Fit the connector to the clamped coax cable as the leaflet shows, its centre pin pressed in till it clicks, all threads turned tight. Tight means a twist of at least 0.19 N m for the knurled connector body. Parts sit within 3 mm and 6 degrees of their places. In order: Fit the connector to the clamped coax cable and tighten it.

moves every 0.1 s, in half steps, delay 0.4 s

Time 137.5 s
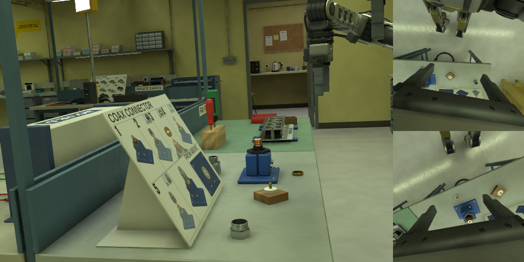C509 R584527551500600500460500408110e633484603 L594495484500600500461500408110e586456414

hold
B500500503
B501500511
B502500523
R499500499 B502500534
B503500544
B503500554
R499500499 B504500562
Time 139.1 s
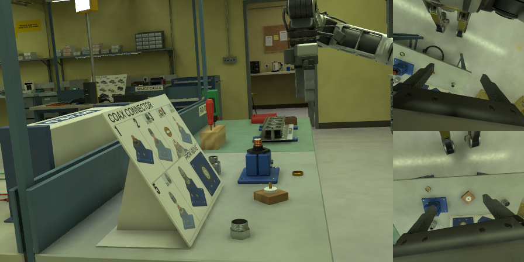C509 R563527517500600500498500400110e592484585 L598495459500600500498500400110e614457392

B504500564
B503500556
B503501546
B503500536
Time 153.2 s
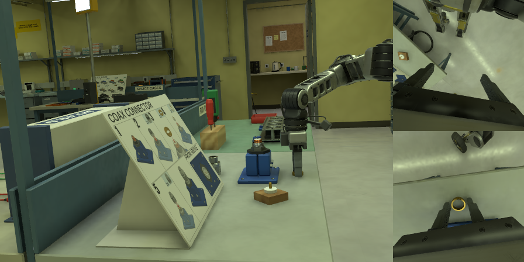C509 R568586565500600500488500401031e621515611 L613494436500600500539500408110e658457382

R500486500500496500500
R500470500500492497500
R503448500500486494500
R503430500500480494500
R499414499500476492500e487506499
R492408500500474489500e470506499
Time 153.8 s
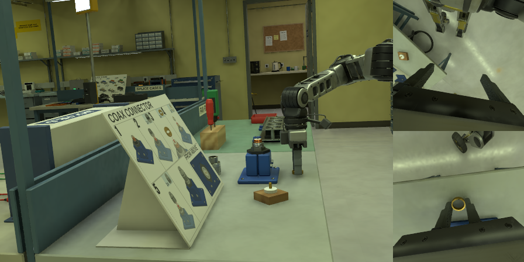C509 R568584565500600500490500401031e621515611 L613494436500600500539500408110e658457382

R472412500501474490500e443496495
R452424501501474490500
R428442499503472489500
R414460500503472489500
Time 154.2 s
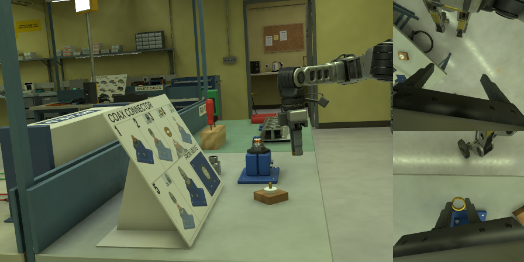C509 R568568565505600500505500400031e621515611 L613494436500600500539500408110e658456382

R414474500503476491500
R424484501503478494500
R442500502503484497500
R459514502503490497500
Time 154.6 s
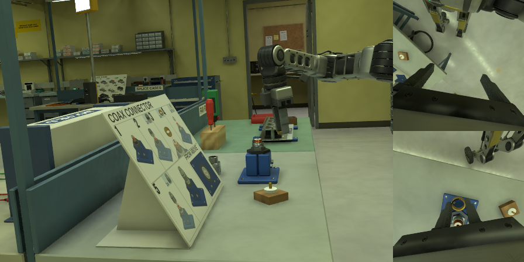C509 R556553565513599503525500403031e606512609 L613494436500600500539500408110e658457382

R477524500
R492526500
R499518501
hold
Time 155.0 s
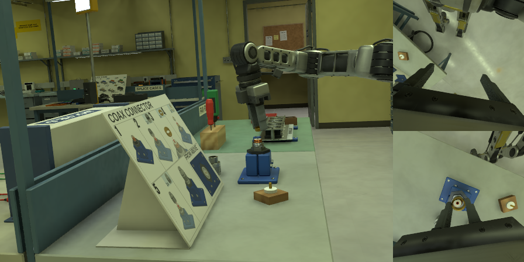C509 R541551565517598507538500407031e591508603 L613494436500600500539500408110e658457381

hold
hold
hold
R500504500
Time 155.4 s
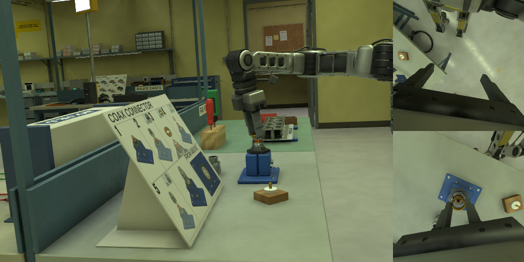C509 R539555565518598508539500408031e588508602 L613494436500600500539500408110e658457381

R500506500
R500508500
R501508501
R506506503
R506504503
R503504500
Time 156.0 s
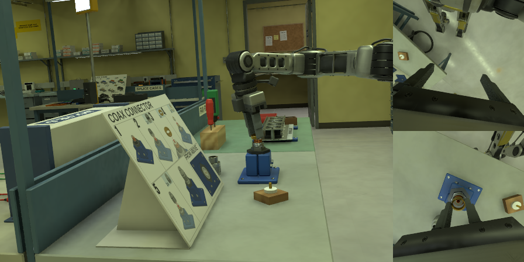C509 R539556565518598508539500408031e588508602 L613494436500600500539500408110e658457382

R503506500499500504500
R501506501496500510500
R500504500493500513500
R500504500495500514500
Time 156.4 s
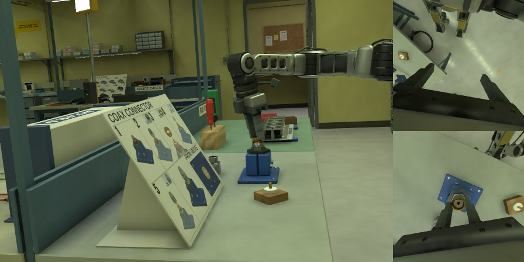C509 R540557566517598507539500408031e589508603 L613494436500600500539500408110e658457382

R500506500493500516500
R500506500493500516500
R500504500494500511500
R500502500497500506500
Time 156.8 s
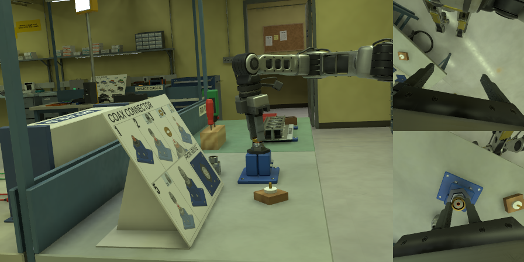C509 R540559566510599504539500408031e593509604 L613494436500600500539500408110e658457382

hold
hold
R500500500500500500514
hold
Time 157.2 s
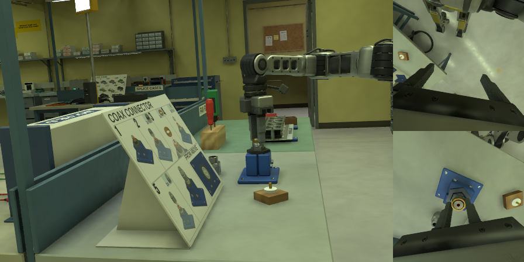C509 R540559566500600500539500408031e599510607 L613494436500600500539500408110e658457382

hold
hold
R499494499
R499480496
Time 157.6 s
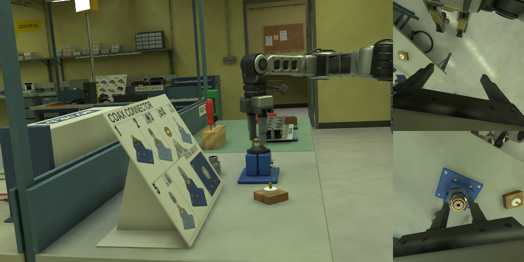C509 R540560566500600500539500408045e599510607 L613494436500600500539500408110e658457382

R500468483500500500505
R501464462
R499474435
R499490412
R500506400
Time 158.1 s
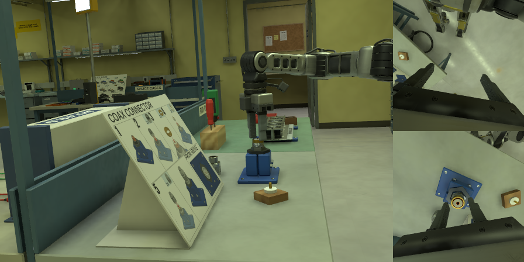C509 R540557565500600500539500408047e598510607 L613494436500600500539500408110e658457382

R499516395
R499520395e430482451
R499522395e430482446
R499522398e433484440
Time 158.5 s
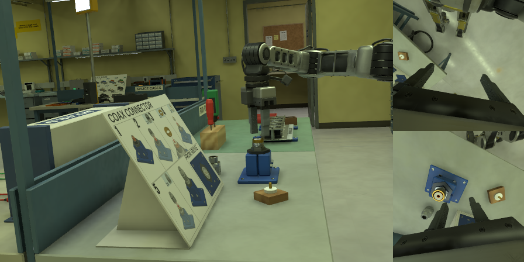C509 R540553550500600500539500408050e590508603 L613494436500600500539500408110e658457382

R499522404e437492436
R499528424e451494444
R499540449e468502461
R500544472e481514476
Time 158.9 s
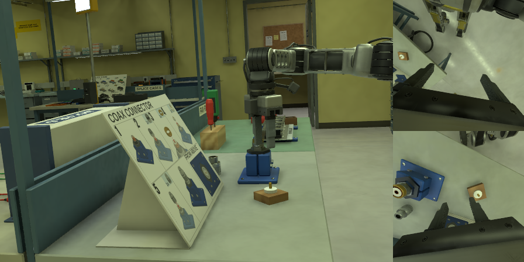C509 R540557527500600501539500408050e575504593 L613495436500600500539500408110e658456381

R500540489e491512489
R500528497e497510497
Re500506500
hold
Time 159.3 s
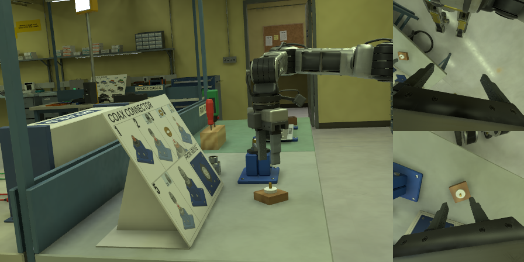C509 R539564513500600500539500408050e564503581 L613495436500600500539500408110e658457382

hold
hold
R500514500
R500528500
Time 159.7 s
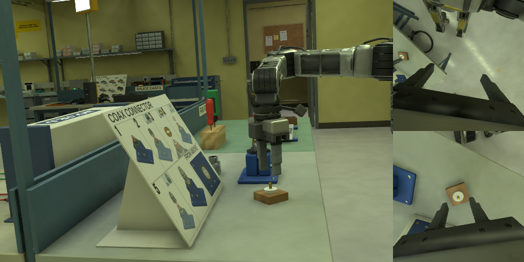C509 R539569512500600500539500408050e563506580 L613494436500600500539500408110e658456381

R499542501
R500548503
R500542500
R501530499
R500516500
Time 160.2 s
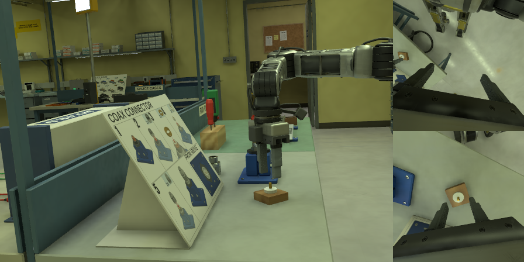C509 R539572512500600500539500408050e563507580 L613494436500600500539500408110e658456381

hold
R500500500
R500500500500500500468
hold
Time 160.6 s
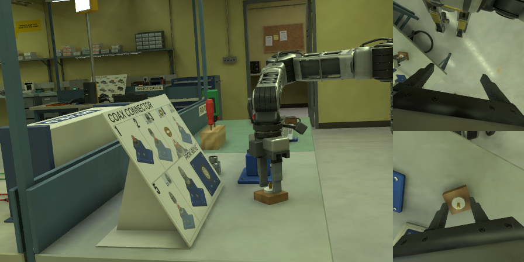C509 R539580512500600500539500408050e562510579 L613494436500600500539500408110e658456381

hold
hold
hold
hold
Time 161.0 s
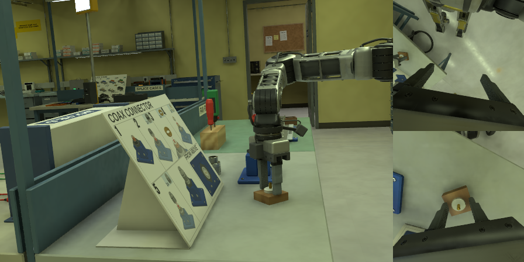C509 R539581512500600500539500408035e562510579 L613494436500600500539500408110e658456381

R500486500
R500472500
R500458500
R501448501
R501432507e510470513
R500418517
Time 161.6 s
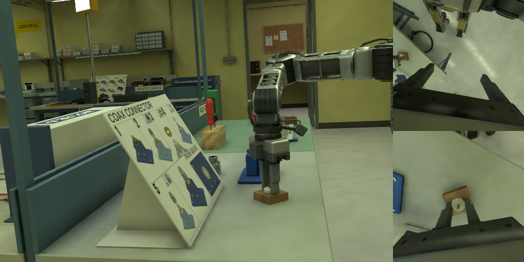C509 R539580512500600500539500408029e562510579 L613494436500600500539500408110e658456381

R500416537
R502424558
R501444579
R501462591
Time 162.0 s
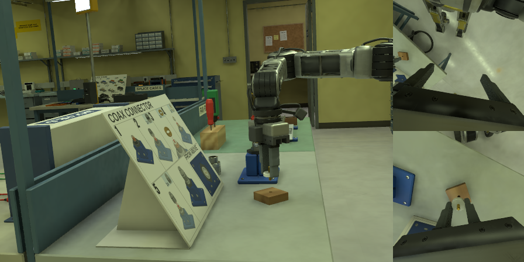C509 R539569513500600500539500408029e563506581 L613495436500600500539500408110e658457382

R500478598
R501486599
R500488600
R501488599
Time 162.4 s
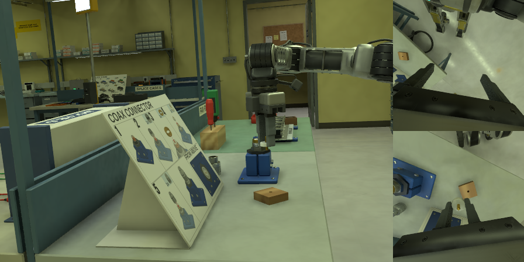C509 R540553524500600500539500408029e571503589 L613494436500600500539500408110e658457382

R500490592
R501494582
R501504562
R501518542
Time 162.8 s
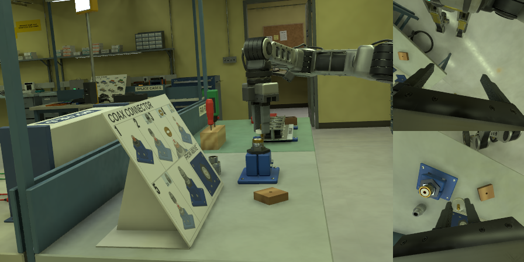C509 R540549545500600500539500408029e585507600 L613494436500600500539500408110e658457382

R499526521
R500528508
hold
R500506500
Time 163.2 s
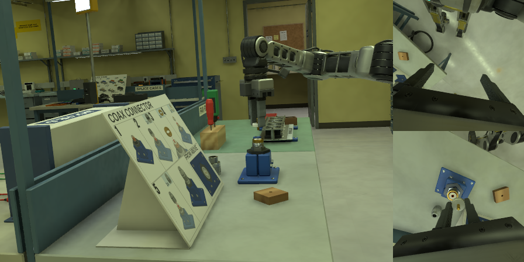C509 R540548563500600500539500408029e596510606 L613494436500600500539500408110e658457382

hold
hold
hold
R499502499
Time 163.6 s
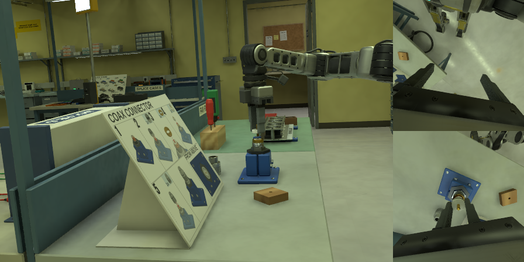C509 R540553566500600500539500408029e598510607 L613494436500600500539500408110e658457382

R499504499
R499506499
R500506500500498500500
R500506500500486500500
R500506500500472500500
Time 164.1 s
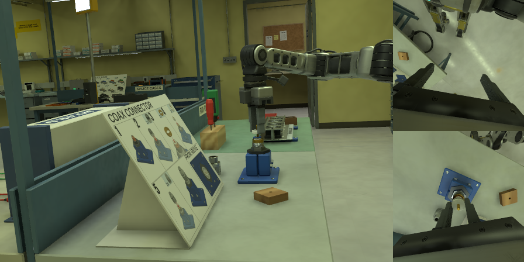C509 R540553566500600500539500408029e598510607 L613494436500600500539500408110e658457382

R500506500500466500500
R500504500500464500500
R500504500500464500500
R500504500500466500500
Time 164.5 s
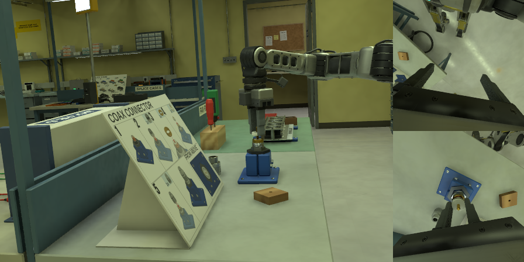C509 R540555566500600500545500411029e598510607 L613494436500600500539500408110e658457382

R500506500500466500500
R500506500500468500500
R500506500500480500500
hold
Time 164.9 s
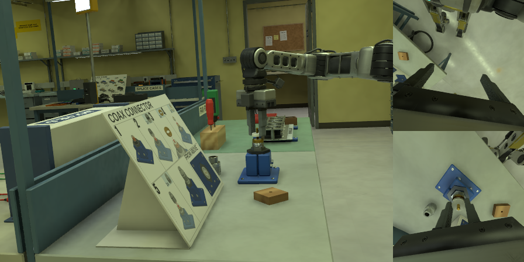C509 R540555566500600500567500426029e598510607 L613494436500600500539500408110e658457382

hold
R500510500500500500500
R500514500
R500516500
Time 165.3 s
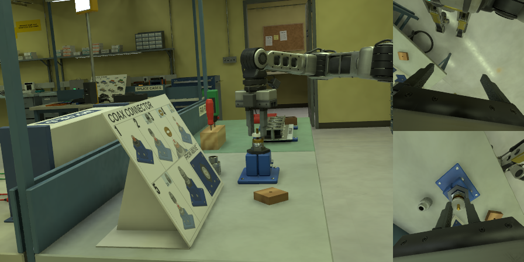C509 R540556566500600500580500439029e598510607 L613494436500600500539500408110e658457382

R500520500
R500522500
R500526500
R500526500
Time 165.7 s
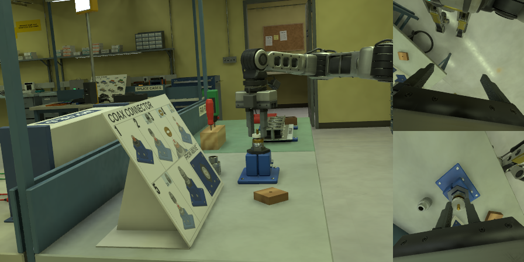C509 R540556566499600500580501440029e599510607 L613494436500600500539500408110e658457382

R500526500
hold
hold
R500520500
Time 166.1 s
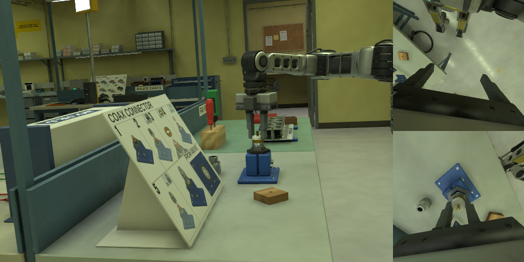C509 R540557566499600500580501440029e599510607 L613494435499600500539500408110e658457382

R500512500
R500504500
R500498500
R500496500
hold
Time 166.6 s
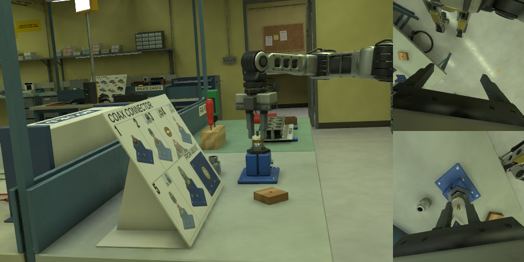C509 R540558566499600500580501440029e599510607 L613495435500600500539500408110e658457382

hold
R500500500500500500500
hold
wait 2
R500500500500500500515
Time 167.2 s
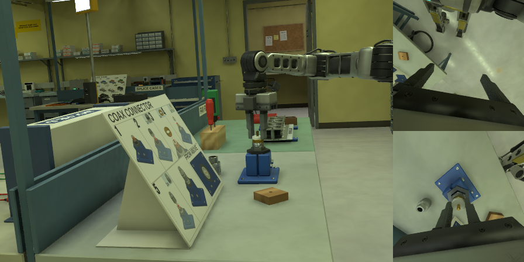C509 R540558566500600500580500440029e599510607 L613494436500600500539500408110e658457382

hold
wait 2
R500494500500502500500
R499478501500508500500
R493464504500512500517
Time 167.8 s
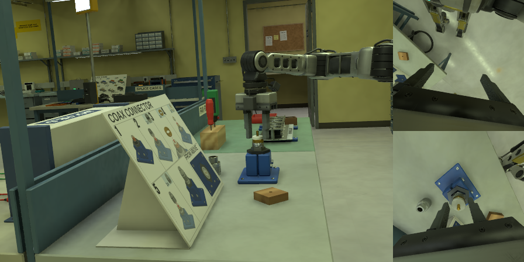C509 R540557566500600500580500440044e599510607 L613494436500600500539500408110e658457382

R482456510500518500500
R465460519500522500500
R444478529500526500500
R428502536500530500500
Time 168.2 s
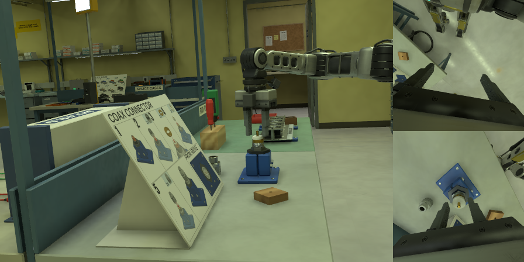C509 R540554566499600500577501437044e599510607 L613494436500600500539500408110e658457382

R417522542500532500500
R414534545500534500500
R416540543500534500500
R428544536501530501500
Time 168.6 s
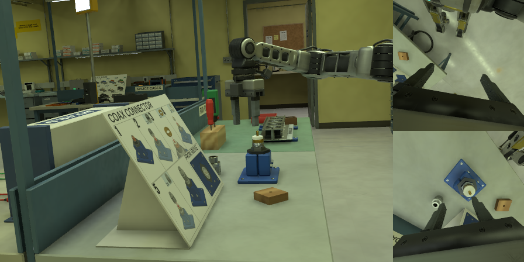C509 R530548571500600500565500424061e594509605 L613494436500600500539500408110e658457382

R451550525501520501500
R472550514501510501500
R487544507
R497532503
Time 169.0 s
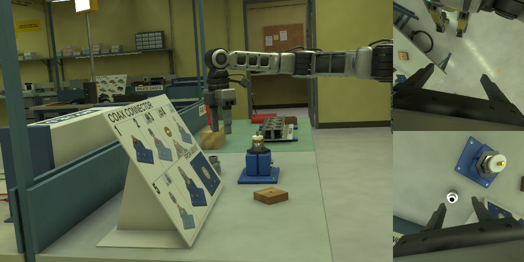C509 R513555580500600499545499411061e583508599 L613494436500600500539500408110e658457382

R500516500
hold
hold
R499512501
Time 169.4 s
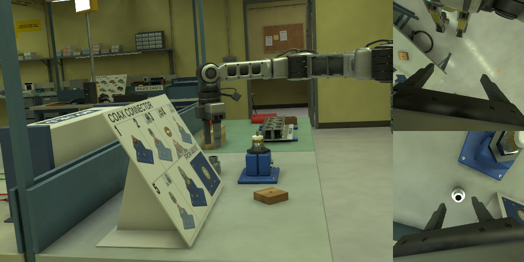C509 R508565582500600500539500408061e578509596 L613494436500600500539500408110e658457382

R499528501
R500544500
R499552499
R500554500
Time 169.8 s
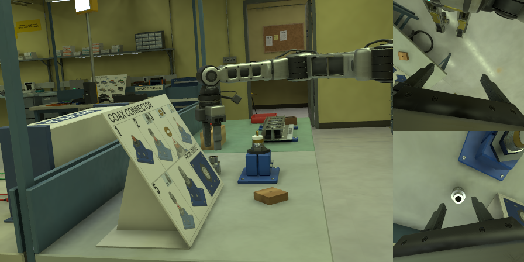C509 R507566582500600500539500408061e578509596 L613494436500600500539500408110e658457382

R500552500
R500544500
R500532500
R500516500
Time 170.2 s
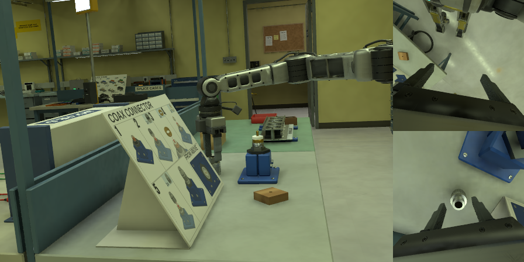C509 R507575582500600500539500408061e578511596 L613494436500600500539500408110e658457382

hold
R500500500
R500500500500500500468
hold
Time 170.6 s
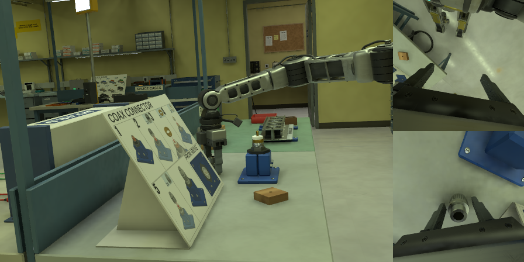C509 R507584582500600500539500408061e577513595 L613494436500600500539500408110e658457382

hold
hold
hold
hold
R500484500500494500500
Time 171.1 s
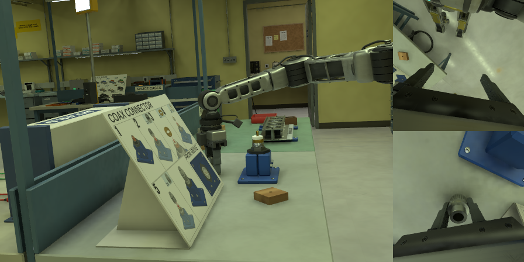C509 R507584582500600500539500408041e577513595 L613494436500600500539500408110e658457382

R500464500500486500500
R500438500500478500500
R500418500500472500500e507478507 Le499500501
R501406499500466500500
R506402497500462500500
R520404491500462500500
